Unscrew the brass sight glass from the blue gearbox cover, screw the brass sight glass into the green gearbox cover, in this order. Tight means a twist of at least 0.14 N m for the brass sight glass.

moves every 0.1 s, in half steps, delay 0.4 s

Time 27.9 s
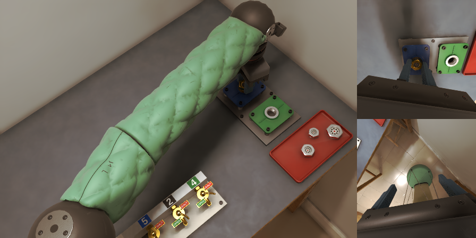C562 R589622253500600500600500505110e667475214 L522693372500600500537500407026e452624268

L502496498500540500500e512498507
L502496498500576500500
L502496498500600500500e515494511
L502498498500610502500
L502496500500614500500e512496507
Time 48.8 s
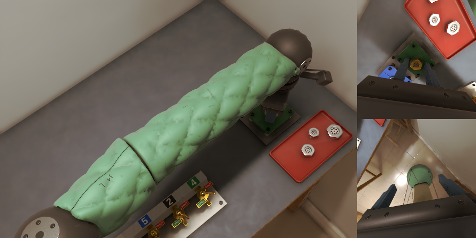C562 R589622253500600500600500505110e667474215 L536693354500600500467500406040e447623265

hold
L502496498500524500500
L502496498500568500500e508494508
L502498498502602500500
L502498498502616500500
L502498498500618500500e510496508
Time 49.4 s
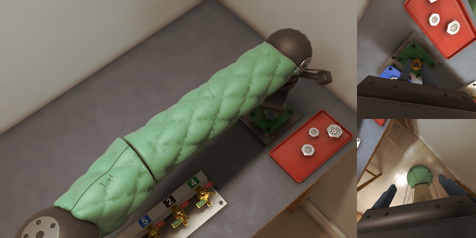C562 R589622253500600500600500505110e667474215 L536693354500600500461500408026e447623265

L502498498500618500500
L502498498500614500500e508490508
L502496498500614500500
L502496498500614500500
L502496498500616500500e508496506
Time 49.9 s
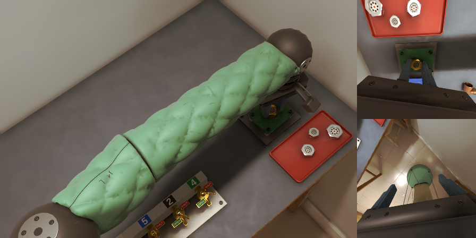C562 R589622253500600500600500505110e667474215 L536693354500600500402500482026e447620266

L502496498500616500500
L502498498500616500500e508496506
L502498498500616500500
L502498498500614500500e508496506
L502498498500614500500
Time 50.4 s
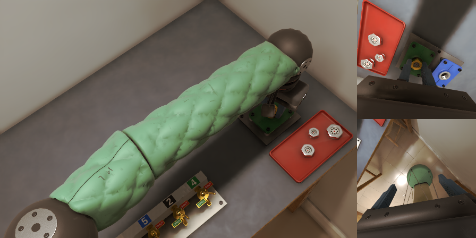C562 R589622253500600500600500505110e667474215 L536693354500600500435500576026e448617266

L502498498500616500500e510496508
L502496498500616500500
L502496498500616500500e510498508
L502496498500614500500
L502496498500616500500e510498508
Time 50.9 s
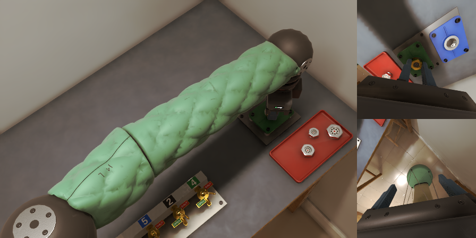C562 R589622253500600500600500505110e667474215 L536693354500600500543500590026e448614267

L502496498500592500500
L502496498500546500500
hold
L502496498500502500500
hold
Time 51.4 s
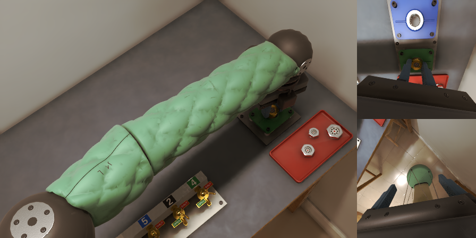C562 R589622253500600500600500505110e667474215 L536694354500600500597500524026e448612267

hold
L502496498500500500514
hold
hold
hold
L502498498500482500500
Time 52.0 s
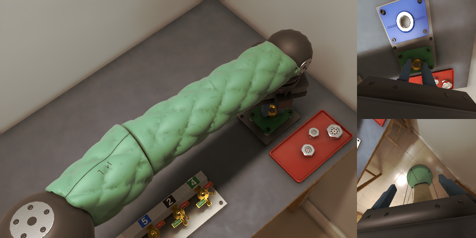C562 R589622253500600500600500505110e667474215 L536694354500600500598500518026e448612267

L502498498500454500500e510504508
L502496498500424500500
L502494498500402500500
L502496498500388500500e510518504
L502498498500386500500
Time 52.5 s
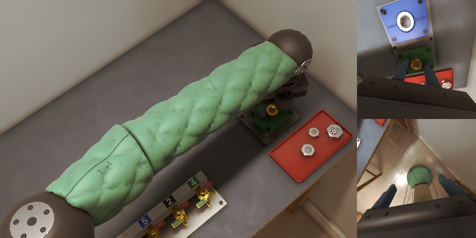C562 R589622253500600500600500505110e667475215 L536694354500600500596500527040e448612267

L502498498500386502500e512508507
L500500498500384500500
L502494500500386500500
L502496498500384500500e510512506
L504496496500386500500
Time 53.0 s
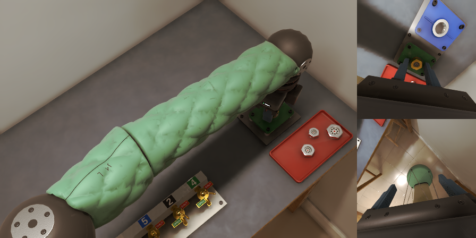C562 R589622253500600500600500505110e667474215 L536693354500600500536500593040e447614267

L502498498500384500500
L500498498500384500500e510518504
L502498498500384500500
L502494498500384500500e510516504
L502498498500384500500
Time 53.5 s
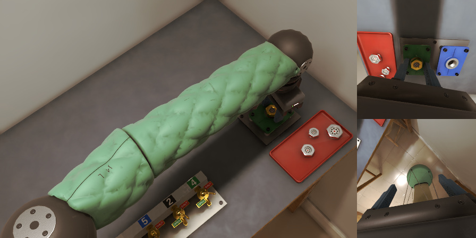C562 R589622253500600500600500505110e667475215 L537693354500600500438500578040e447617266

L502496498500384500500e510512506
L502498498500386500500
L502494500500386500500
L502496498500382500500e510518504
L502496498500400500500
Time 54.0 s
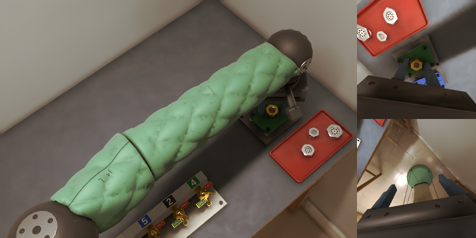C562 R589622253500600500600500505110e667475215 L536694354500600500401500485040e447620266

L502498498500430500500
L502498498500458500500
hold
hold
hold
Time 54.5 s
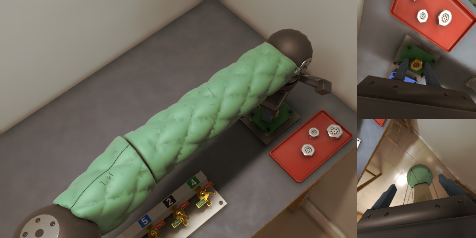C562 R589622253500600500600500505110e667475215 L536693354500600500456500410040e447623265

L502496498500500502460
hold
hold
hold
L502496498502524500500
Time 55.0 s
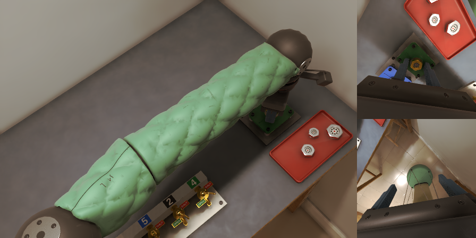C562 R589622253500600500600500505110e667475215 L536694354500600500467500406034e448623265

L502496498502570500500e506492506
L502496498500602500500
L502496498500616500500
L502496498500616500500e508492508
L502496498500616500500
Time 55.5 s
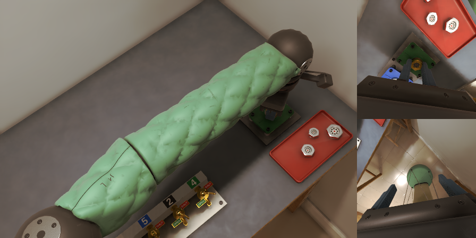C562 R589622253500600500600500505110e667475215 L536694354500600500447500415026e447622265

L502496498500616500500
L502496498500616500500e510496508
L502496498500616500500
L502496498500618500500e510490510
L502496498500616500500
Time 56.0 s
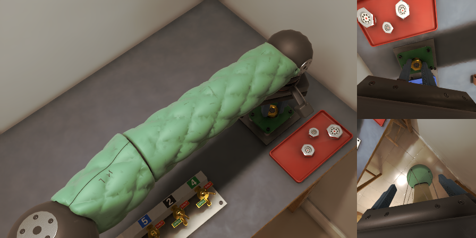C562 R589622253500600500600500505110e667475215 L536694354500600500400500503026e447619266

L502496498500616500500
L504496498500616500500e512496509
L504496498500614500500
L504496498500616500500
L504496498500614500500e510496508
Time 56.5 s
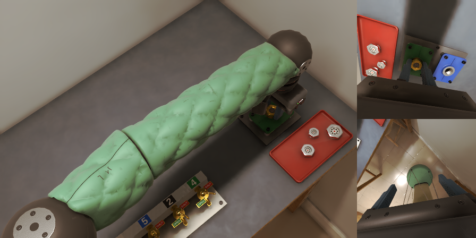C562 R589622253500600500600500505110e667475215 L536694354500600500453500588026e447616266

L502496498500616500500
L504496498500616500500
L502496496500614500500e510500508
L504496496500616500500
L502496496500590500500
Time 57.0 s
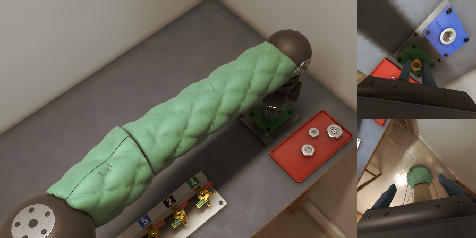C562 R589622253500600500600500505110e667475215 L536694354500600500561500579026e448614267

L502496496500544500500
L502496496500512500500
hold
hold
L502496496500500500514
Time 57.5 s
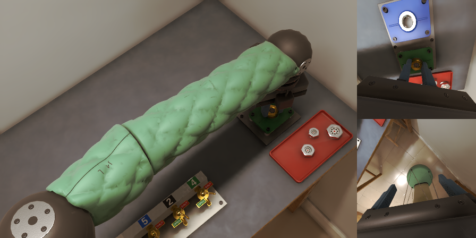C562 R589622253500600500600500505110e667475215 L536694354500600500598500519026e448613267

hold
hold
hold
L502498500500482500500e512504507
L502498500500454500500
L502496498500424500500
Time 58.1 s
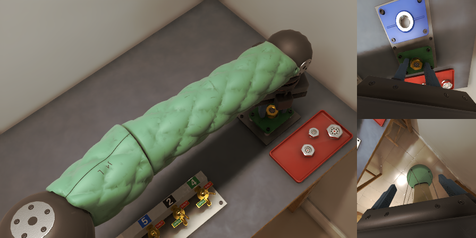C562 R589622253500600500600500505110e667475215 L536694354500600500598500518040e447613267

L502498498500402502500e508512504
L502496498500388502500
L502496498500386500500e510512506
L502496498500384500500
L502496498500384500500e508512504
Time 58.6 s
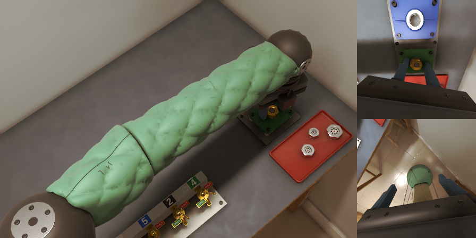C562 R589622253500600500600500505110e667474215 L536694354501600500584500555040e448614267

L502498498500386500500
L500496498500386502500
L502496498500386502500e510516504
L502498498500386500500e510510506
L502496500502386500500
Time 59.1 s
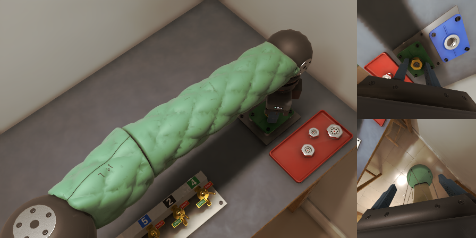C562 R589622253500600500600500505110e667475215 L536694354500600500495500600040e447615267

L502496498500386500500
L502496498500386500500e510518504
L502498498500384500500
L502496498500384500500e510516504
L502496498500384500500
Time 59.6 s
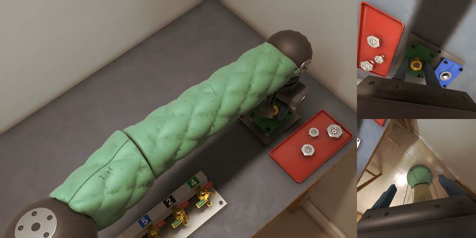C562 R589622253500600500600500505110e667475215 L536694354500600500411500546040e447618266

L502496498500386500500e508512504
L502498498500386500500
L502496498502400500500
L502496498500428500500
L502498498500460500500e510506506
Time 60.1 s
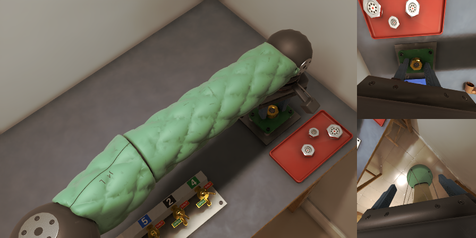C562 R589622253500600500600500505110e667475215 L536694354500600500422500438040e448621266

hold
hold
hold
L502496498500500502460
hold
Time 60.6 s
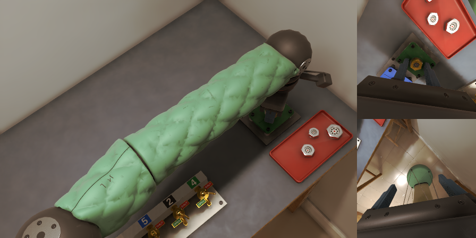C562 R589622253500600500600500505110e667475215 L536694354501600500467500406040e447622265

L502496498500500500500
hold
hold
hold
L502498498500510500500
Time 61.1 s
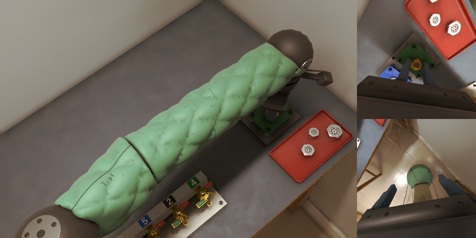C562 R589622253500600500600500505110e667475215 L536694354500600500467500406026e448622265

L502498498500530500500
L502498498500558500500
L502498498500588500500e508498506
L502498498500606500500
L502498498500616500500e508490508
L502498498500616500500
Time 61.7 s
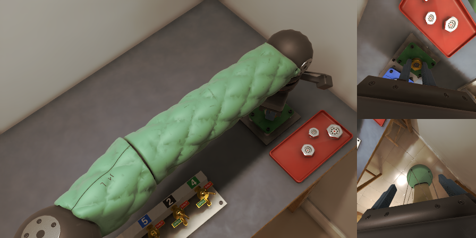C562 R589622253500600500600500505110e667475215 L536694354500600500447500415026e448622265

L502498498500616500500
L502498498500616500500e510492510
L502498498500616500500
L502498498500614500500
L502498498500614500500e510498508
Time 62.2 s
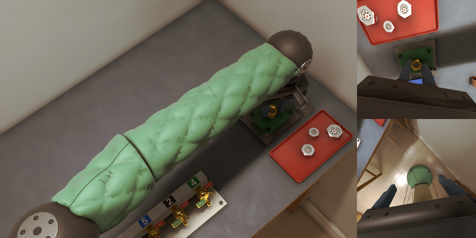C562 R589622253500600500600500505110e667474215 L536694354500600500400500499026e447619266

L502498498500616500500
L504498498500616500500e512496509
L504498498500618500500
L504498498500614500500e510496508
L504498498500618500500
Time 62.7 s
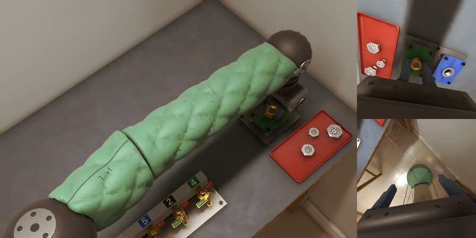C562 R589622253500600500600500505110e667475215 L536694354500600500449500586026e447616266

L504498498500616500500
L504498498500616500500e510498508
L502498496500614500500
L502498496500616500500e510498508
L502498496500616500500
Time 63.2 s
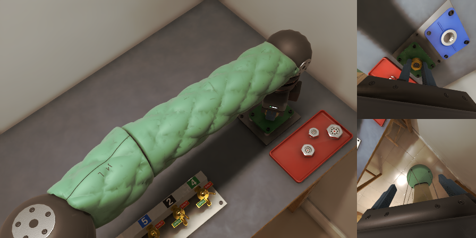C562 R589622253500600500600500505110e667475215 L536694354500600500550500587026e448614267

L502498496500608500500
L502498496500588500500e510498508
L502498496500570500500
L502498496500558500500
L502498496500546500500
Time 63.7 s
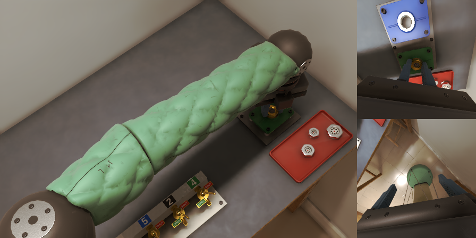C562 R589622253500600500600500505110e667475215 L536694354500600500600500503026e448612267

L502498496500532500500
L502498496500520500500
L502498498
hold
hold
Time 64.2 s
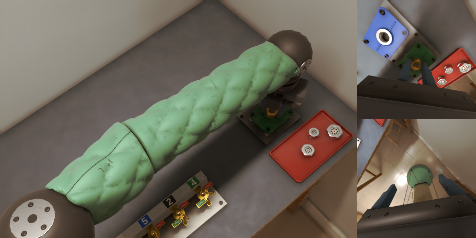C562 R589622253500600500600500505110e667475215 L536694354500600500590500456027e448611267

L502498498500504500517
hold
hold
L502496498500502500500
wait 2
L502490498500500500506
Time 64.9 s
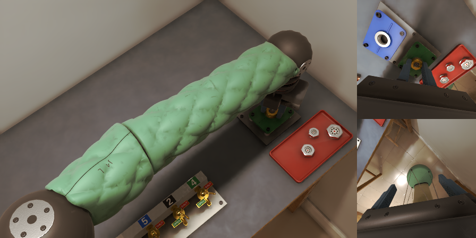C562 R589622253500600500600500505110e667475215 L536694354500600500589500454044e448612267

L502476498
L502456498500500500520
L502434498e504472506
L502414500500500500520
L502402500
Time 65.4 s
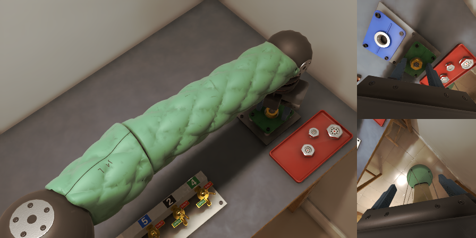C562 R589622253500600500600500505110e667475215 L536693354500600500588500453050e448611267

L502406498500500500521
Re497508516 L502414498e506466506
L502436498
L502454498
L502474498
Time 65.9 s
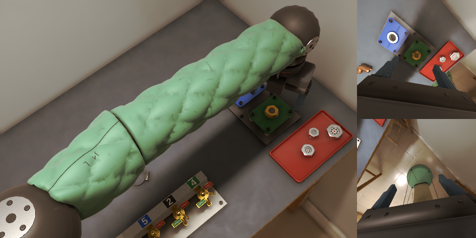C562 R589622253500600500600500505110e667474215 L536674354500600500588500453100e446601267

hold
hold
L502496498
hold
hold
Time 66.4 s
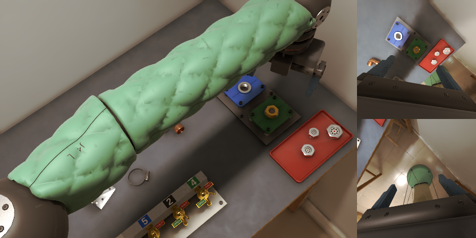C562 R589622253500600500600500505110e667474215 L536662354501600500588500453110e445596266

hold
hold
hold
hold
hold
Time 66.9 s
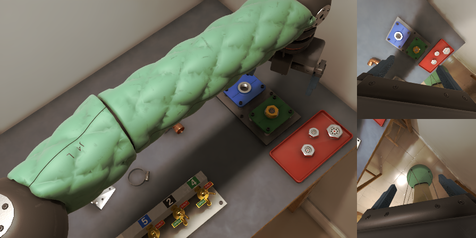C562 R589622253500600500600500505110e667474215 L536662354501600500588500453110e445596266

hold
hold
hold
hold
hold
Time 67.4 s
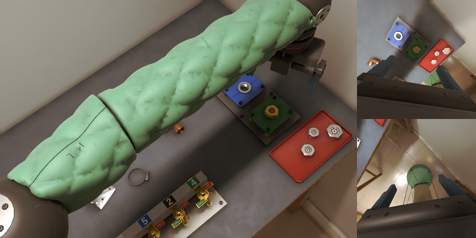C562 R589622253500600500600500505110e667474215 L536662354501600500588500453110e445596266

done
